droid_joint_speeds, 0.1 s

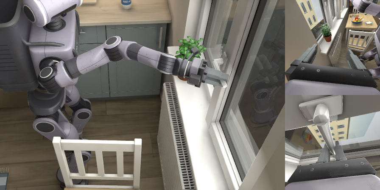R joints 111 -15 82 64 132 34 -141, 687 -488 1368, 90 -44 -1, 1 -1 100, 21. L joints 64 64 -11 84 124 -95 126, 435 358 1263, 34 -86 -37, -92 -24 -30, 94. Torso joints 381. Camera 298 -1281 2257, 9 64 -76, 99 -10 3

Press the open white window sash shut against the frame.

[-0.01, 0.16, 0.07, -0.65, -1.13, -0.45, 1.17, 1.00, 0.00, 0.00, 0.00, -0.01, 0.00, 0.00, -0.01, 0.00, 0.000]
